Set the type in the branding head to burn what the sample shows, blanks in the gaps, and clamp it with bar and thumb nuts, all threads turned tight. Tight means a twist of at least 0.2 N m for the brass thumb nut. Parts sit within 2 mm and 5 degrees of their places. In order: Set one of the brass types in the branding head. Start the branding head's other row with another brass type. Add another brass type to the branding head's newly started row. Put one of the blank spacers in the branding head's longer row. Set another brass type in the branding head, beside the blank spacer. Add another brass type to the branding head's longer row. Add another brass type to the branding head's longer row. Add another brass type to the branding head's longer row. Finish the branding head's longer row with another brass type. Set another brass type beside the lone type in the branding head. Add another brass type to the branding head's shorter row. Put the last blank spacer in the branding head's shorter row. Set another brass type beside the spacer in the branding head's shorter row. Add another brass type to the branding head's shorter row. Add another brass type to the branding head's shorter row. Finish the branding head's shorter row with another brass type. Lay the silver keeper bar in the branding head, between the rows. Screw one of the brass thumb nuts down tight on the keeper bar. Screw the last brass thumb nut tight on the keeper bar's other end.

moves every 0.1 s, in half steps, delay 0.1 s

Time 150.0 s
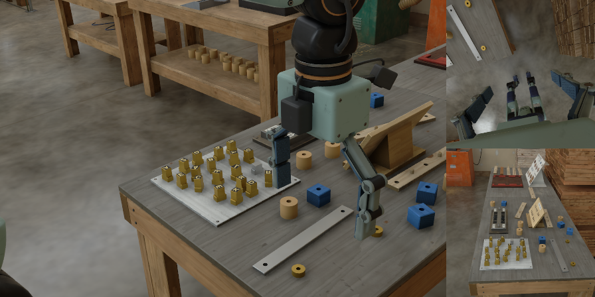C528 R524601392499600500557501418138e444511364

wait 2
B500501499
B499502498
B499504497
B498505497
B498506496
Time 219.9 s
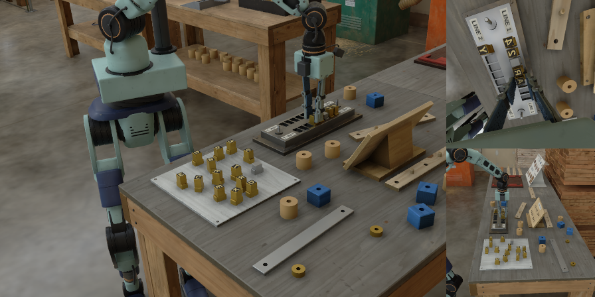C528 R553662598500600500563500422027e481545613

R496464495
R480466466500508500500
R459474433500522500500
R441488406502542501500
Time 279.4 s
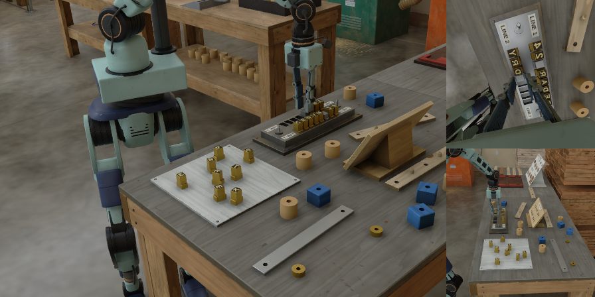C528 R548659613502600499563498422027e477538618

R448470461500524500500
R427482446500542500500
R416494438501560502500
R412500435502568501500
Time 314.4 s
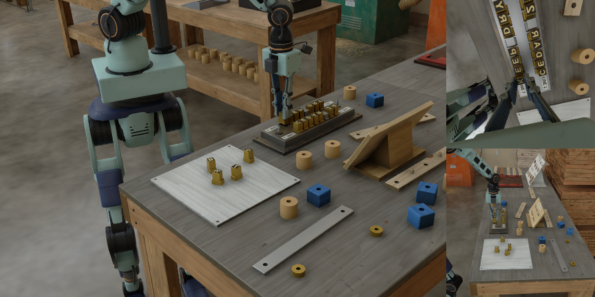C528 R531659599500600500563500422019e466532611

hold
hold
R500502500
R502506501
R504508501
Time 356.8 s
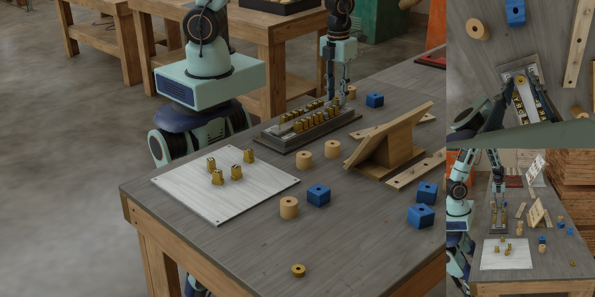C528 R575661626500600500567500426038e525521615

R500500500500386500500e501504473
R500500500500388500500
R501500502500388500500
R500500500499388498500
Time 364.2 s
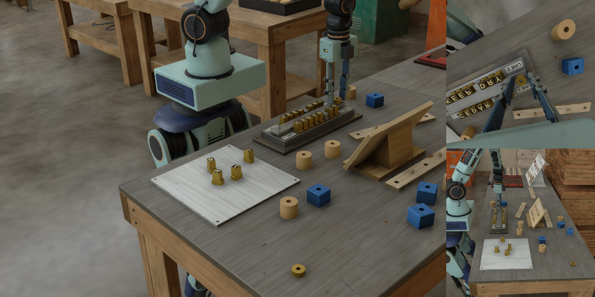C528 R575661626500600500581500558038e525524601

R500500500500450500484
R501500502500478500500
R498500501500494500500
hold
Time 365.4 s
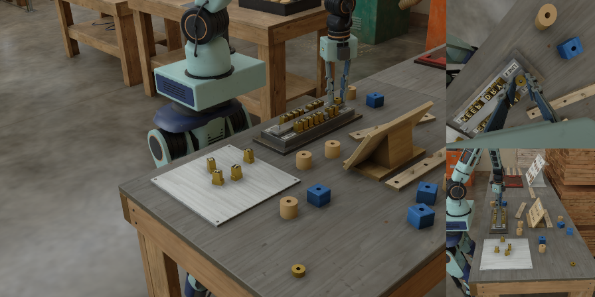C528 R575662626500600500600500506026e525522606

R497502497499616502500
R497502497499616502500
R497502497501616502500
R497502497501616502500
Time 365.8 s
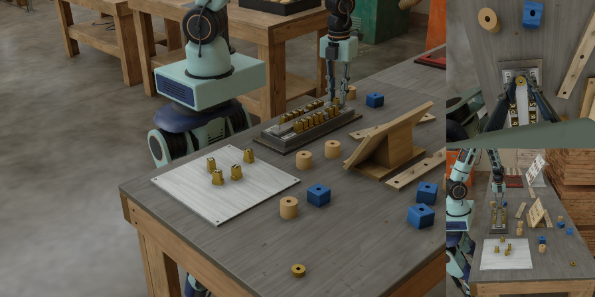C528 R576662626501600500570500428026e525521614

R495502497501616502500
R495502497499614502500
R495502497499614502500
R495502497501616502500
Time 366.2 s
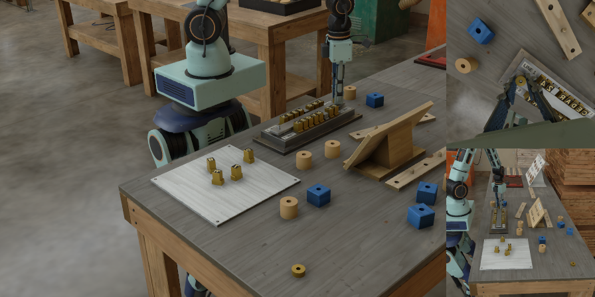C528 R576662626501600500490500400026e525520621

R495502497500616500500
R495502497500616500500
R495502497501616502500
R495502497501614502500
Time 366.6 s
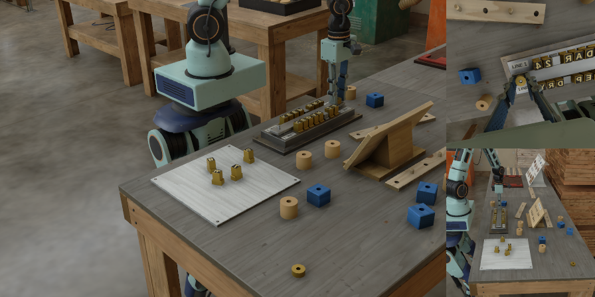C528 R576662626501600500417501444026e525520628

R495502497500616500500
R496502499498616501500
R498500499498616501500
R498500499500618500500
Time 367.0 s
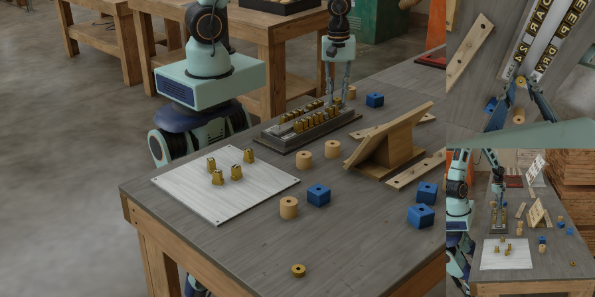C528 R575662626501600500404500527026e525521634

R497500497500612500500
R499500496500570500500
R499500496498526501500
hold
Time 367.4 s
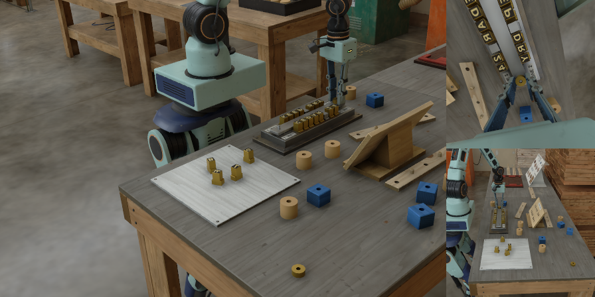C528 R575662626501600500448500585026e524521641

hold
R500500500500500500500
hold
hold
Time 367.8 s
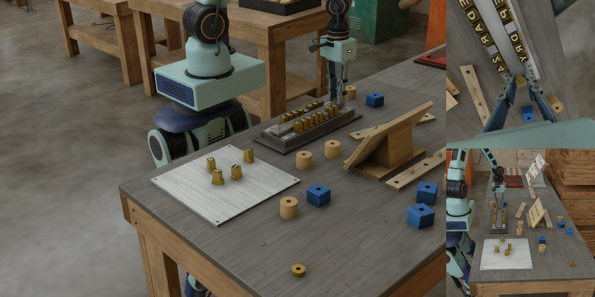C528 R575662626501600500450500587026e524522641

hold
R500500500500498500512
hold
R500500500500500500500
hold
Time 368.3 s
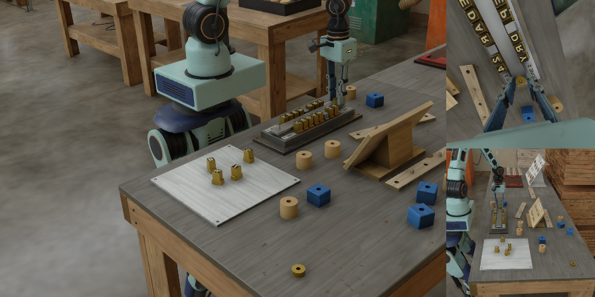C528 R575662626501600500450500586035e524522641

R500500500500498500500
R499500498498464501500
R499500496499420502500
R499500498501394502500
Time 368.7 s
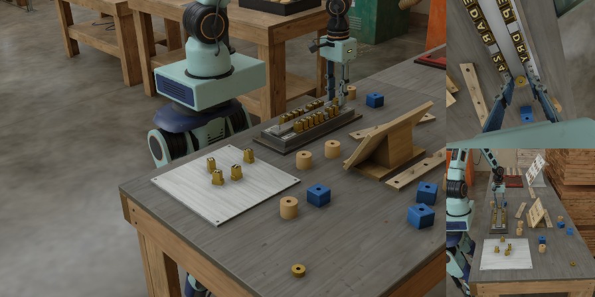C528 R575662626501600500441501581038e525521641

R500500500500386500500
R500500500500388500500
R500500500500388500500
R500500500500388500500
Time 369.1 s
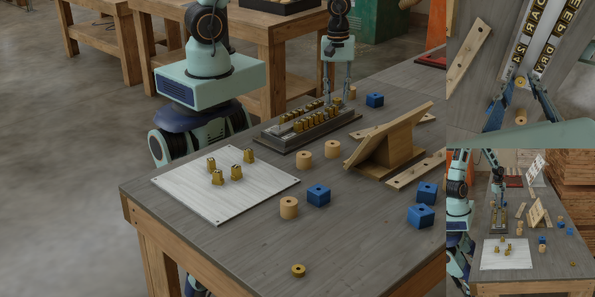C528 R575662625500600500401500512038e525520633

R500500500501388502500
R501500502501388502500
R500502500500386500500
R500500500500388500500
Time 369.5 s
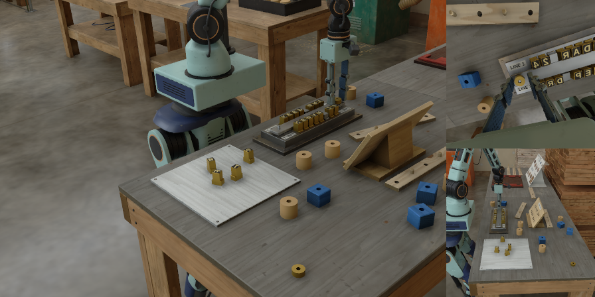C528 R575662625500600500426500433038e525520626

R501500502500388500500
R501500502500388500500
R500500500500388500500
R500500500500386500500
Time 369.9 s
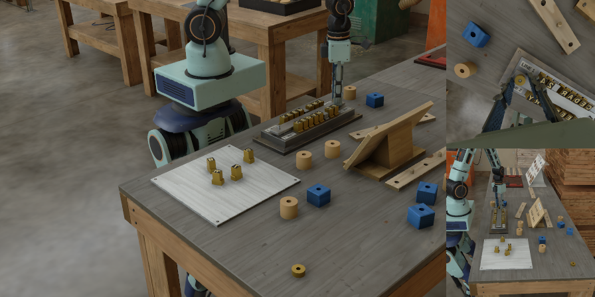C528 R575662625500600500502500400038e525520620

R500500500500386500500
R501500502500388500500
R501500502500388500500
R500500500500390500500
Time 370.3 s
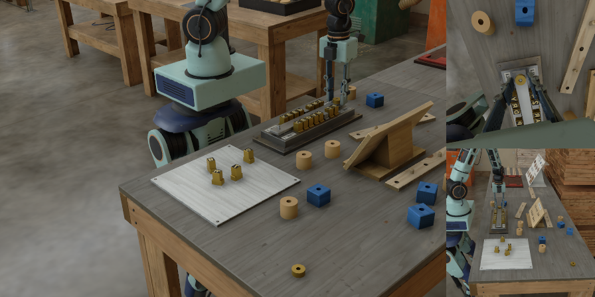C528 R575662626500600500577500436038e525521612

R500500500500388500500e501506473
R500500500500388500500
R499500502500386500500
R500500500499386498500
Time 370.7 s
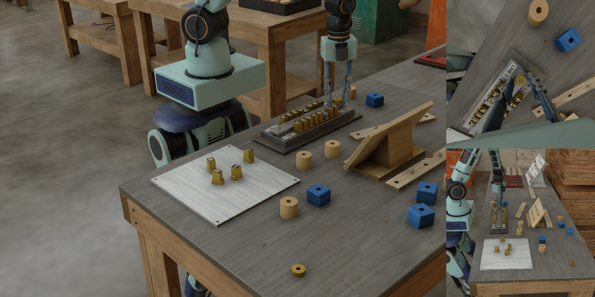C528 R575662626500600500599500515038e525523606

R500500500499388498500
R498500501500410500500
R500500500500444500462
R500500500500474500500
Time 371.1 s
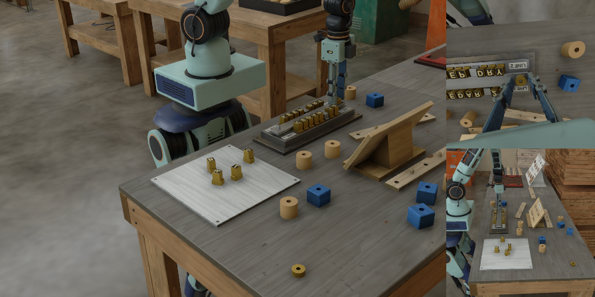C528 R575662626500600500559500580038e525525598

R500500500500492500500
hold
R500500500500500500500
hold
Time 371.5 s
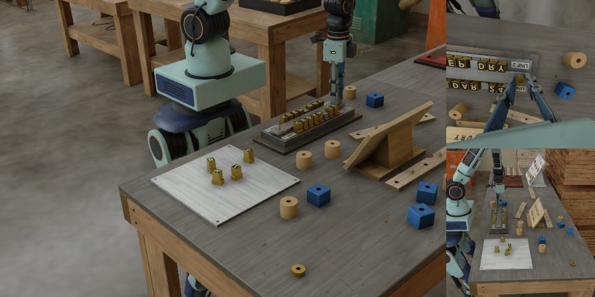C528 R575662626500600500549500587026e526526596

R500500500500502500500
R500500500500534500500
R500502500500578500500
R500502500500602500500
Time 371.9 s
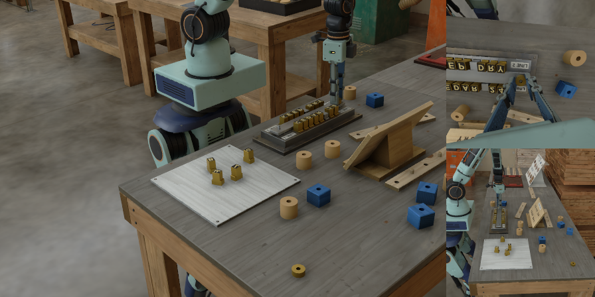C528 R575662626500600500558500582025e526525597

R499502498500610500500
R499502498500610500500
R499502498500610500500
R499502496501608502500
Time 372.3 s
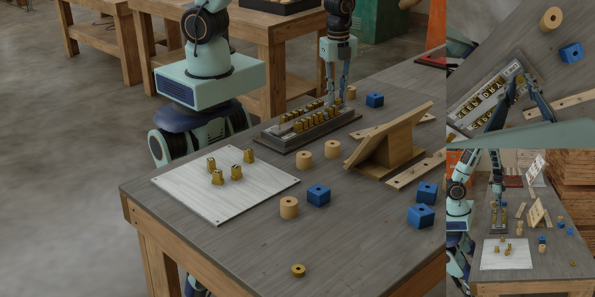C528 R575662626500600500599500515025e525523606

R499502496501610502500
R497502497500612500500
R497502497500612500500
R497502497501610502500
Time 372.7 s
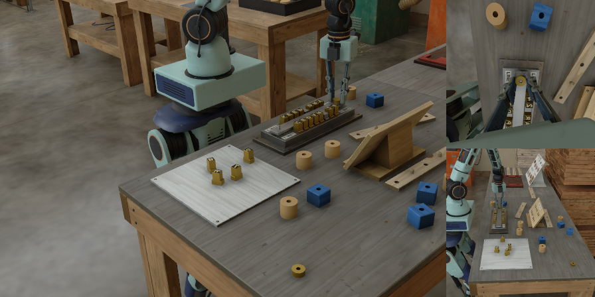C528 R576662626501600500578500438025e525521613

R495502495501610502500
R495502495501610502500
R495502497501610502500
R495502497501610502500
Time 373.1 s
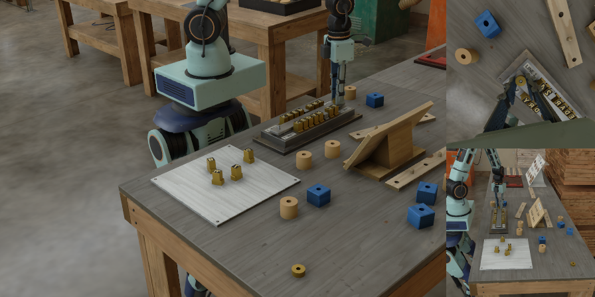C528 R576662626501600500507500400025e525520620

R495502497501610502500
R495502497501610502500
R495502497501608502500
R495502497500576500500
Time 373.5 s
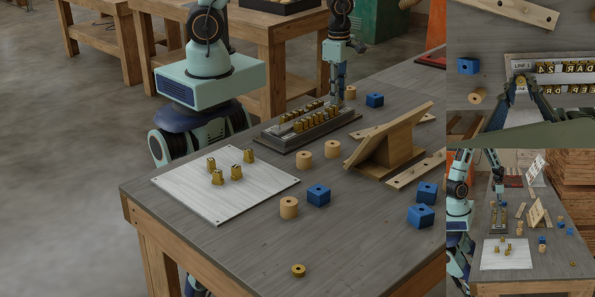C528 R576662626500600500431500428025e525520626

R495502497500534500500
hold
hold
R496502499500534500500
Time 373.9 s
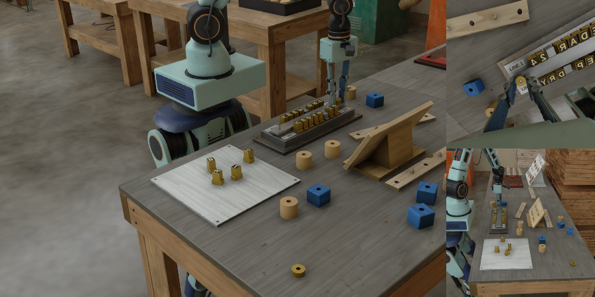C528 R576662626500600500410500456025e525520629

R496502499500568500500
R496500499500564500500
R498500499500544500500
R498500499500536500500
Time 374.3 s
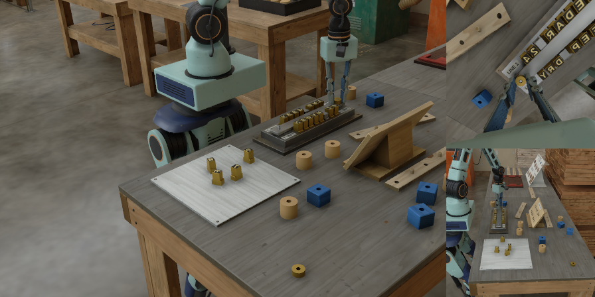C528 R576662626500600500400500490025e525520632

R498500499500534500500
R498500499500534500500
R498500499500530500500
R498500499500520500500
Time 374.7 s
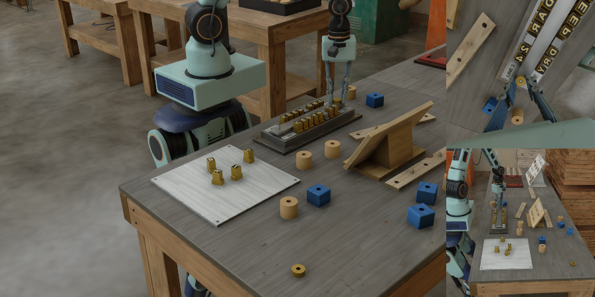C528 R575662626500600500401500516025e525521634

hold
hold
R498500499500502500510
hold
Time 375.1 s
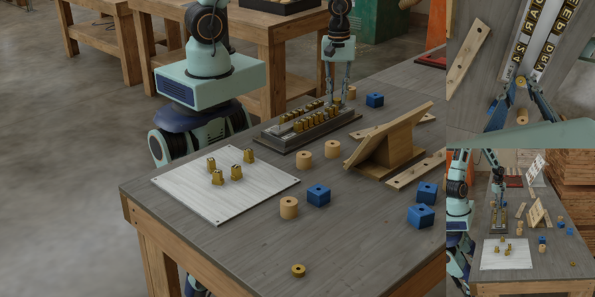C528 R575662626500600500403500524025e525521635

hold
hold
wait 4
R502500499
hold
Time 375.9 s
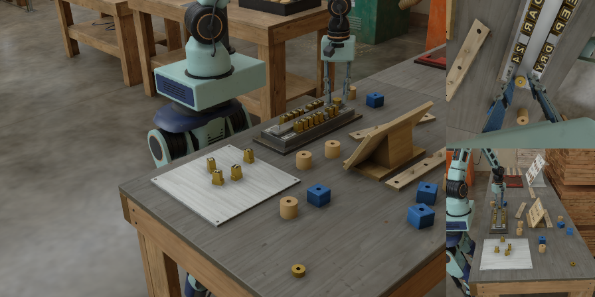C528 R575662625500600500403500525035e525521634

hold
hold
hold
Re500498485
Re501498473
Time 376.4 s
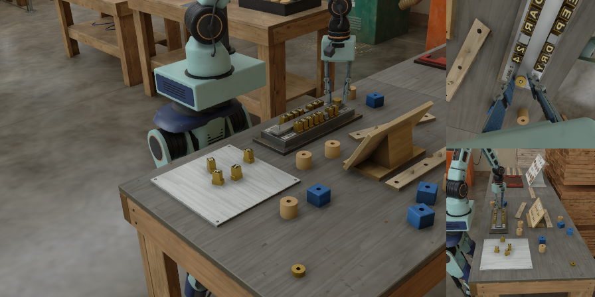C528 R575662625500600500403500525035e525521634

R500500500e500498471
Re499498473
R501494502
R500486500
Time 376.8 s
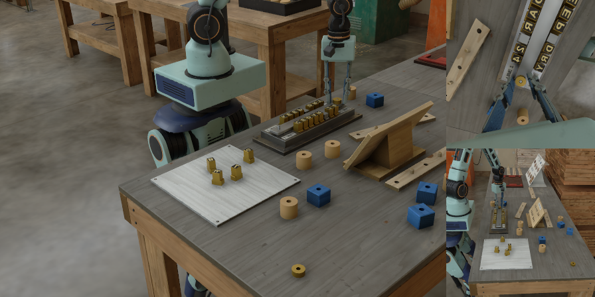C528 R575662625500600500403500525035e525520629

R500472500
R500456500
R499430498
R497410490
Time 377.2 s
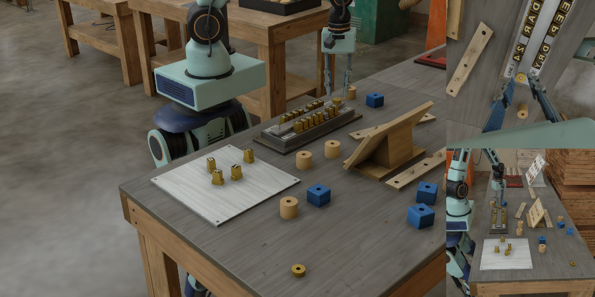C528 R575654625500600500403500525035e520518628

R489406461500498500500
R480416427498496501500
R470446398499496502500
R466476383499496502500
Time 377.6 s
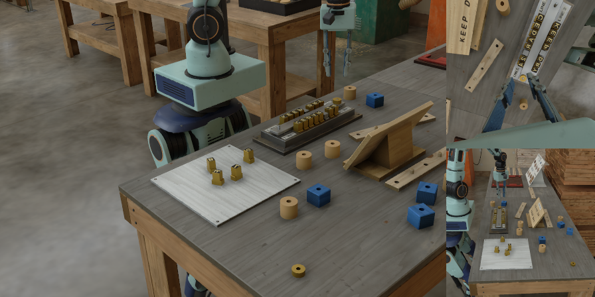C528 R572635615501600499403501523035e505512625

R463494375499496502500
R463500373497496503500
R463500375496496501500
R463502375496496501500
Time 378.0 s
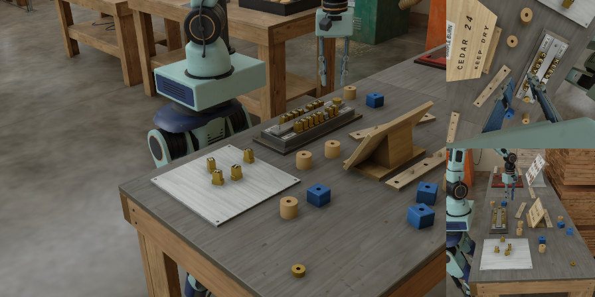C528 R564633588500600499402500520035e501511620

R463500373496496501500
R463500373496496501500
R463502373496496501500
R463502375496496501500
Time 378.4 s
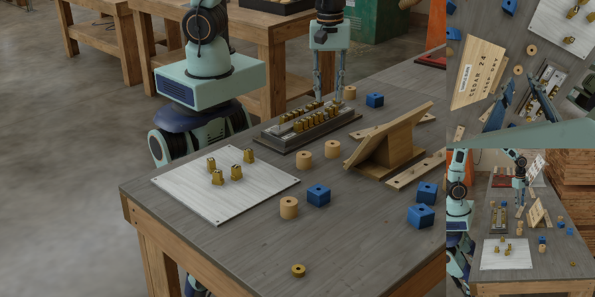C528 R556633561500600498402500517035e504512613

R464500377496496501500
R462500378496496501500
R461500376496496501500
R463502375496496501500
